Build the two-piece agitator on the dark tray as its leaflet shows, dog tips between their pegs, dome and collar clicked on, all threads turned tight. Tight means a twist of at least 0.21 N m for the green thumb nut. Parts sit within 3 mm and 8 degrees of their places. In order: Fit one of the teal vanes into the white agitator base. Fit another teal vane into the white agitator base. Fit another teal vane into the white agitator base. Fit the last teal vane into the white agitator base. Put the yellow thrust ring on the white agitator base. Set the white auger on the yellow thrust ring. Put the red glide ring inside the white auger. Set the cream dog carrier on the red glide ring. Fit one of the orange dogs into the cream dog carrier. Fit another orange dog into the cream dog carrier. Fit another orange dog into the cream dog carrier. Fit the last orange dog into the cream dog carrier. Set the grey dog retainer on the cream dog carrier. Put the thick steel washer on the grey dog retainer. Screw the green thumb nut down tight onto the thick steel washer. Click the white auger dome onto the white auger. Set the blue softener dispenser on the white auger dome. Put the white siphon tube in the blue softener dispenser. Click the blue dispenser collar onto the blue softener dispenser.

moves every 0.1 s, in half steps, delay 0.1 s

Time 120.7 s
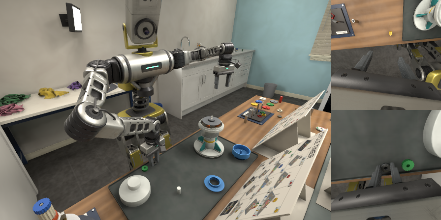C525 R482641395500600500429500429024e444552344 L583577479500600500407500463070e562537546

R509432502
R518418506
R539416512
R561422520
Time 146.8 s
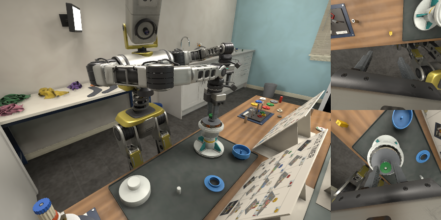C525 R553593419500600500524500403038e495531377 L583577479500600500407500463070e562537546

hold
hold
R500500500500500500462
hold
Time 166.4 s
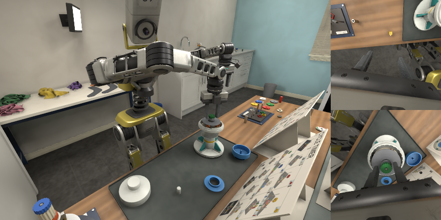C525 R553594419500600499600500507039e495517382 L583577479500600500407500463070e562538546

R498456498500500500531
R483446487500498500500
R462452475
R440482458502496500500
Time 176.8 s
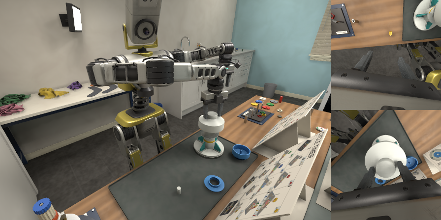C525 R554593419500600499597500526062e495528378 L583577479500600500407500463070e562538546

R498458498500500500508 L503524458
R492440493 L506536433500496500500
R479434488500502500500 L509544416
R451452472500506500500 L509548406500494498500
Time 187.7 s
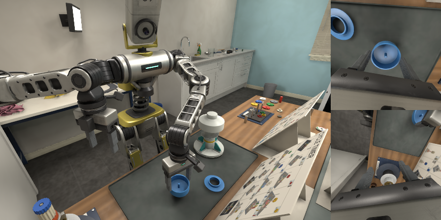C525 R451577347500600500592500461070e381533361 L509628355501600499414500449078e536554418

L505444505
L509420514
L523414530
L535420548
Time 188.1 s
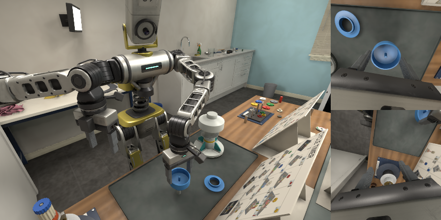C525 R451577346500600500592500461070e381533361 L509620356501600500414500449078e542548419

L544430562
R500500500 L550440571
L553444575
L555446576
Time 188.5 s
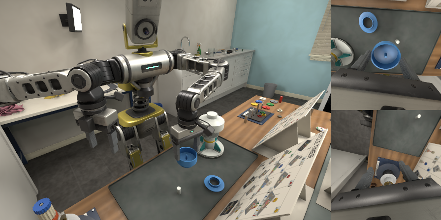C525 R451577346500600500592500461070e381533361 L518602368501600499414500450078e560538427

L555446576
L554448579
L553448577
L555446576
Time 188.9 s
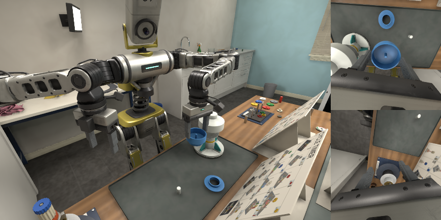C525 R451577346500600500592500461070e381533361 L530591385500600499414500449078e575531442

L555446576
L553446577
L553446577e531470587
L553450577
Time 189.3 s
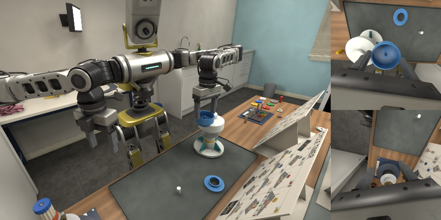C525 R451577346500600500592500461070e381533361 L541579401500600499414500449078e585526459

L552466573
L547488566
L532514542
L512534518
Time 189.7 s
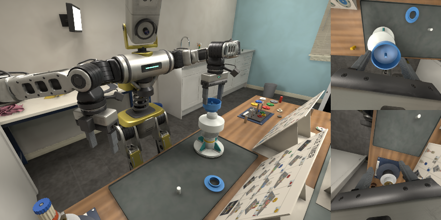C525 R451577346500600500592500461070e381533361 L552572417500600500414500449078e589524478

L503528503
L500510500500500500500
hold
hold
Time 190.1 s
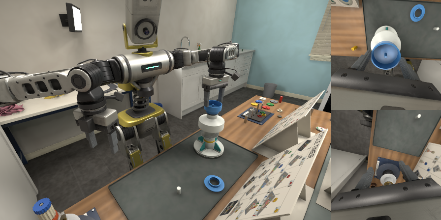C525 R451577346500600500592500461070e381533361 L554576419500600500414500450078e590526481

L502504498496500499500
L502508498491500498500
L500512500
L500512500
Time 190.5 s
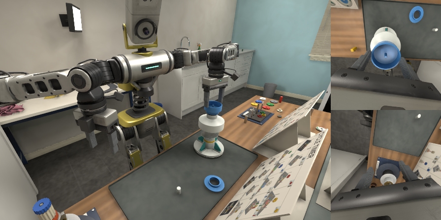C525 R451577346500600500592500461070e381533361 L554577419501600497414499450078e590527482

L500512500
L500512500
L500514500
L500516500
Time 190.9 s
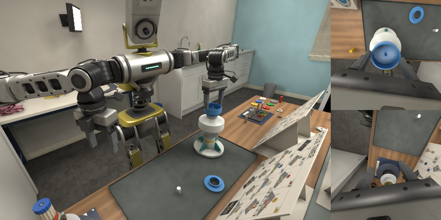C525 R451577346500600500592500461070e381533361 L554580419501600496414499450078e590528483

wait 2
L500502500
hold
L500502500500500500516
hold
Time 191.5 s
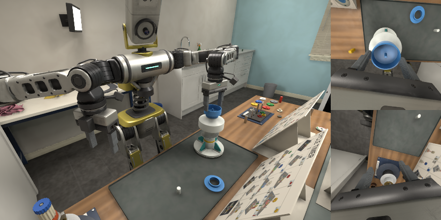C525 R451577346500600500592500461070e381533361 L554582419501600496414499450078e590529483

hold
hold
L500496500
L500478500
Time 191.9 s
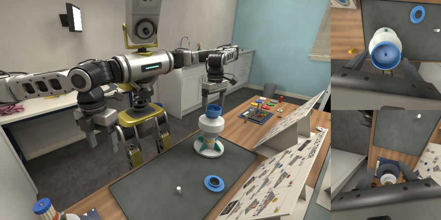C525 R451577346500600500592500461070e381533361 L554582419501600496414499450094e590529483

L497458495
L480460472
L462476445500500500460
L450504427502500500460e480488406
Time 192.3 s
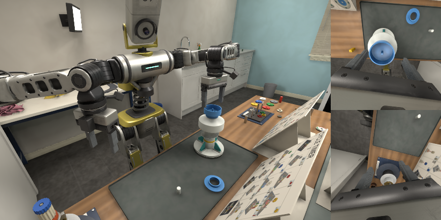C525 R451577347500600500592500461070e381533361 L551575415501600496414499450093e590526479

L444526418502500500460e472496400
L442536418500500502480
L440536419500500502500
L441536416
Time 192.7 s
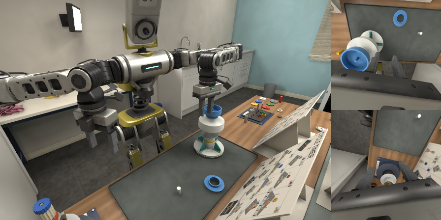C525 R451577346499600500592500461070e381533361 L539580397501600498414500450034e584525458

L441538414500500500500
L441540416
L442540418500500500500
L445546422
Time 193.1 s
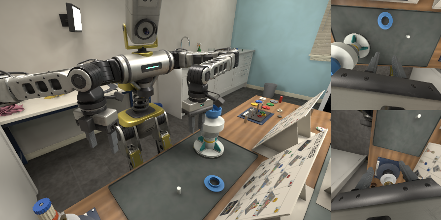C525 R451577346499600500592500461070e381533361 L526588379501600499414500450034e572529439

L447554425500500502500
L452566430
L456578438
L464588448
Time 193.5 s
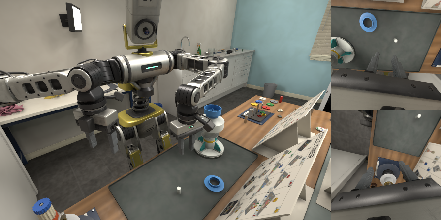C525 R451577346499600500592500461070e381533361 L515601364500600500414500450034e556537425

L473594459
L484598471
L490596482
L496580491
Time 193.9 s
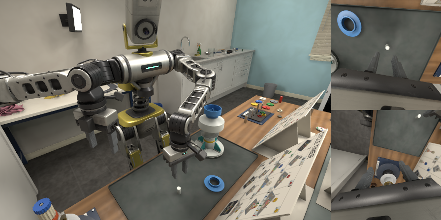C525 R451577346499600500592500461070e381533361 L509621356500600500414500449034e542548419

L499558496
L502530498
L500510500500500500500
hold
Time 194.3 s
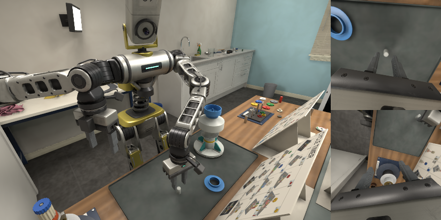C525 R451577346500600500592500461070e381533361 L509631355500600499414500449034e536555419

hold
L500516500
L500532500
L498536500
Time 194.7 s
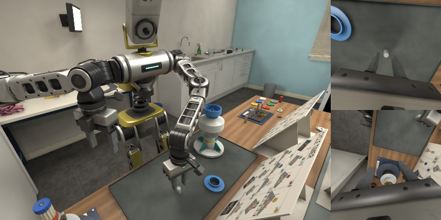C525 R451577346500600500592500461070e381533361 L509633355500600500414500450034e536556419

L500532500
L500520500
hold
hold
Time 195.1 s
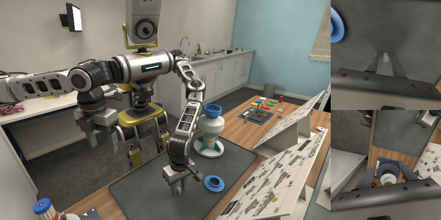C525 R451577346500600500592500461070e381533361 L508639355500600500414500450034e532560419

L502498500500500500466
hold
L500500500
hold
hold
